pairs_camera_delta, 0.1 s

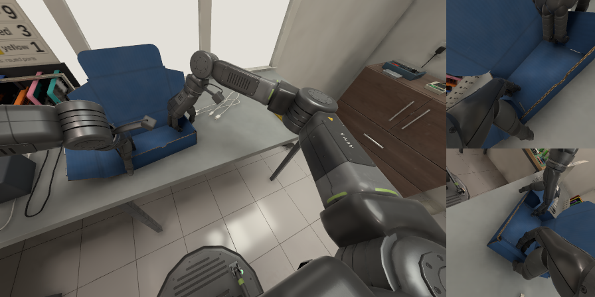R -143 -88 558, -7 46 89, -84 45 -30, 25, tips 16 29 123, 24 69 125, 6 69 125, -10 42 60, -22 40 54. L -289 33 471, -7 73 68, 42 63 -65, 96, tips 10 6 124, 21 -103 125, 3 -109 125, -11 -100 123, -28 -103 103. Base. Head -24 40. Camera 446, 9 -61 -79

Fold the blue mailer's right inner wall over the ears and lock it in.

R: position x=+1 y=+0 z=+2 rotation rx=-3.0 ry=-4.3 rz=+1.7 grip=-17 thumb thumb_x=+2 thumb_y=+21 thumb_z=-7 index index_x=-1 index_y=-12 index_z=-3 middle middle_x=-1 middle_y=-13 middle_z=-4 ring ring_x=+0 ring_y=+0 ring_z=+0 little little_x=+1 little_y=+1 little_z=-1 | L: position x=+0 y=+3 z=+2 rotation rx=-1.1 ry=+0.1 rz=-0.2 grip=-3 thumb thumb_x=-1 thumb_y=-2 thumb_z=+0 index index_x=+0 index_y=-2 index_z=-1 middle middle_x=-2 middle_y=+4 middle_z=+1 ring ring_x=+2 ring_y=+0 ring_z=+0 little little_x=+0 little_y=-1 little_z=+0 | base forward=+0 left=+0 turn_left=+0.0
